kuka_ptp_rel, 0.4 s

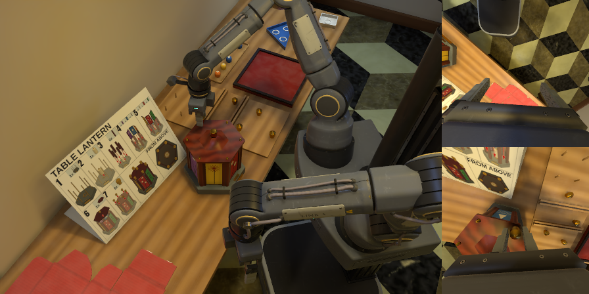R joints 37 27 36 102 -42 62 -139, 446 -305 1005, 0 0 -100, -38 -93 0, 30. L joints -10 15 -2 96 -20 73 15, 435 222 1124, 0 0 -100, 0 100 0, 110. Torso joints 575. Base. Camera 556 573 1987, -12 -60 -79, -98 20 0

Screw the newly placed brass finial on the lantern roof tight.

R: PTP_REL {A1 -5.94, A2 -1.63, A3 -8.21, A4 -0.13, A5 4.20, A6 -2.09, A7 37.17}
R: GRIP(0.0)
